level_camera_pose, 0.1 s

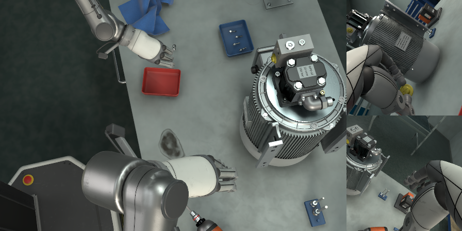R 3 816 157, 0 100 0, 98 0 22, 104, tips 9 -10 133, 25 112 135, 7 113 135, -11 113 131. L -68 1294 624, 52 85 9, -72 38 58, 9, tips 17 -32 123, 18 -67 124, 7 -48 72, -11 -45 64. Camera 1492, -4 94 33, 100 4 0
R501704289500600500598500522104t500500500i500500500m500500500r500500500 L483823406552585509428538558009t500500500i500500500m500500500r500500500

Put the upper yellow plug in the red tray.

L481832408537593507422527557000t499495498i501503499r500501501
